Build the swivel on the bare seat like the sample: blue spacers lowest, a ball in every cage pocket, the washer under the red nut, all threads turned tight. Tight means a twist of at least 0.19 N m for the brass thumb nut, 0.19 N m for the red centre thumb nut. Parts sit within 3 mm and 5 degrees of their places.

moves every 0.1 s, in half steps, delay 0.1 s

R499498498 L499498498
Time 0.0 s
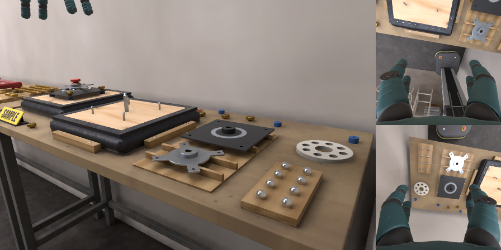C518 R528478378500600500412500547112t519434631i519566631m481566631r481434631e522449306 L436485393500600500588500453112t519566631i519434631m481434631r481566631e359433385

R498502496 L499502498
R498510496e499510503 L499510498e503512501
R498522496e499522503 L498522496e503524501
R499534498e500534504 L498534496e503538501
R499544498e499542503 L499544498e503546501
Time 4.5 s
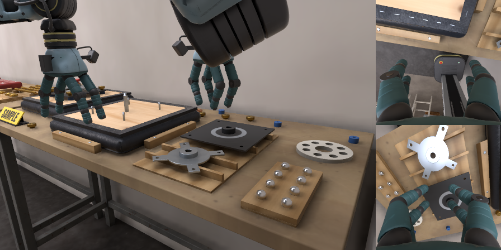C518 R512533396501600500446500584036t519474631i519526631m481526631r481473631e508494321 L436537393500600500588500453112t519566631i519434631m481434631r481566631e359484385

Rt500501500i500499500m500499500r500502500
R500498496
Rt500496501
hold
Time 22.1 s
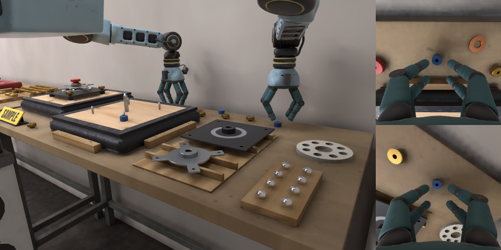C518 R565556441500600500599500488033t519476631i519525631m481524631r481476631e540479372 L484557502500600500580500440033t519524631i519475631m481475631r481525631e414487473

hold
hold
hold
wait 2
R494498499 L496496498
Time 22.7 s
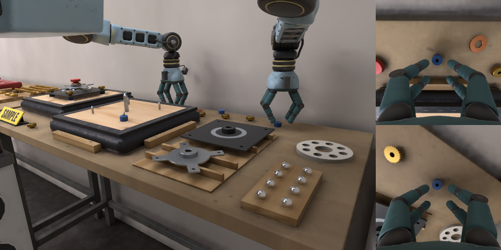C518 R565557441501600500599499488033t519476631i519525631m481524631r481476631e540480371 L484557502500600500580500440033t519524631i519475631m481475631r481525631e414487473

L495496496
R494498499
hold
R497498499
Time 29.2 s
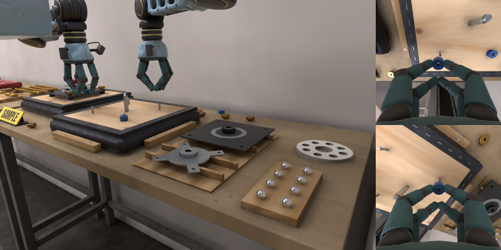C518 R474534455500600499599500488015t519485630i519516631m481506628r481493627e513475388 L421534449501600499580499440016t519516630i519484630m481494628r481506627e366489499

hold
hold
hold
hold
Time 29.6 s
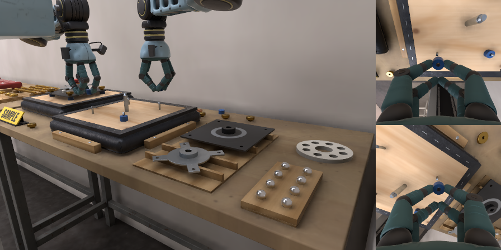C518 R475534453500600500599500488015t519485630i519516631m481506628r481493627e514475388 L423534447500600500580500440016t519516630i519484630m481494628r481506627e366489499

hold
hold
R501516497t500509497i500482492 L501516497
R502532499502500499500 L502532499
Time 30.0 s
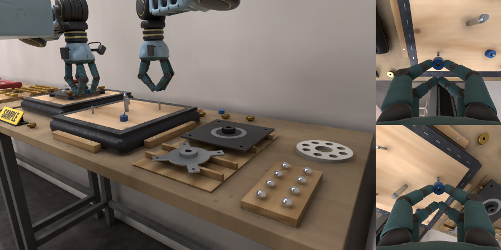C518 R475534454500600500599500488015t519485630i519516631m481506628r481493627e513475388 L422534448500600500580500440016t519516630i519484630m481494628r481506627e366489499

R500540500 L500540500
R499536498 L499534498
R499522498 L499522498502500499500
hold
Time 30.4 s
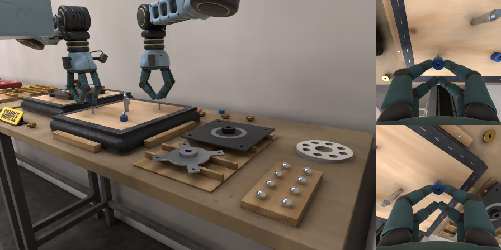C518 R475541454500600500599500488015t519485631i519516631m481506628r481493627e513478388 L422541448500600499580500440016t519516630i519484630m481494628r481506627e365491498

hold
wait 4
R497500499 L499500498
R494502499 L498502501
R494504499 L498506501
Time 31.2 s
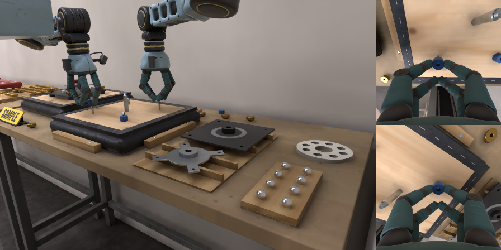C518 R475542454500600500599500488015t519485631i519516631m481506628r481493627e513478388 L422542448500600500580500440016t519516630i519484630m481494628r481506627e365491498

R494508499 L497510499
R497510499 L499512498
R499512498 L499512498
R499512498501500502500 L499512498
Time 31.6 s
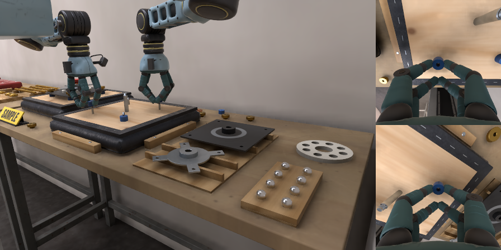C518 R474543454500600500599500488015t519485631i519516631m481506628r481493627e512479388 L422543448500600500580500440016t519516630i519484630m481494628r481506627e365492497

R499512498 L499512498
R499512498 L497514499
R499512498 L497514499
R499514498 L497514499
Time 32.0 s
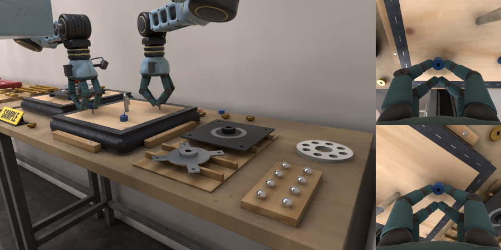C518 R475546454500600501599500488015t519485631i519516630m481506628r481493627e512480388 L422546448500600500580500440016t519516630i519484630m481494628r481506627e364493497

R497516499 L500514500
R497512499 L499512498
R497512499 L498512497
R499510498 L499510498
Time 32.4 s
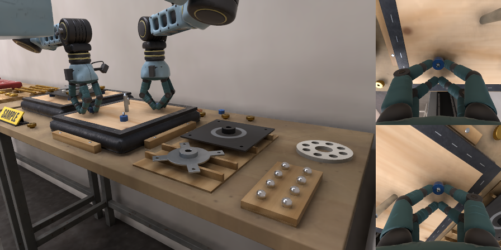C518 R475549454500600500599500488015t519485631i519516630m481506628r481493627e512481388 L422549448500600500580500440016t519516630i519484630m481494628r481506627e364493497

L499508498
R497502499
hold
hold
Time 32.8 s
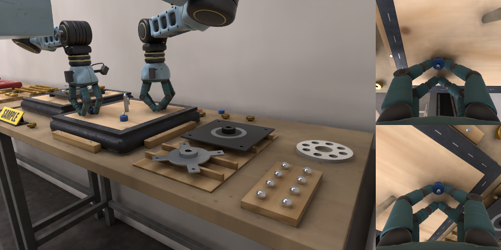C518 R475549454500600501599500488015t519485631i519516630m481506628r481493627e512482388 L422549448500600500580500440016t519516630i519484630m481494628r481506627e364494496

L499500498
hold
R499500498
hold
Ri500484493
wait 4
R499500498499500498500t500507498i500489496m500497498r500503498 Lt500494498i500511496m500503498r500497498
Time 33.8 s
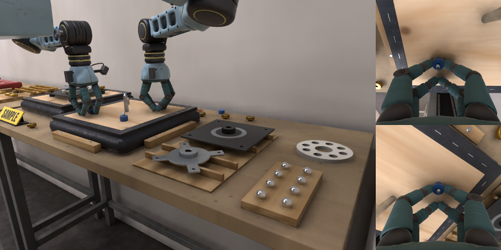C518 R474549454500600501599501488015t519485631i519516630m481506628r481493627e512482388 L422549448500600500580500440016t519516630i519484630m481494628r481506627e364494496

Rt500502500i500497500m500500499r500500499 L500502500t500499500i500502500m500501500r500499500
Rt500498500i500502500m500502500r500498500 Lt500502500i500498500m500498500r500502500
R499498498t500496500i500503500m500504501r500496501 L499500498t500504500i500496500m500496500r500504500
R499482498t500493499i500506499m500510501r500491501 L497486499t500507500i500493500m500490501r500510501
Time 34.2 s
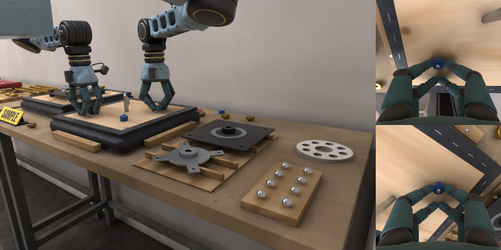C518 R474549454500600500599500488018t519483631i519518631m481507627r481492627e511482388 L422549448500600500580500440018t518517630i519483630m481492628r481507628e364494496

R504460502498494501500t500490500i500509500m500514503r500487503 L493468505t500510500i500489500m500486502r500514502
R522442514494470499500t500494500i500505500m500513502r500488502 L479448526t500506501i500493501m500486503r500514503
R545440527490442500500m500510502r500491502 L462440551m500490502r500511502
R559456537486420497500 L446442576m500493502
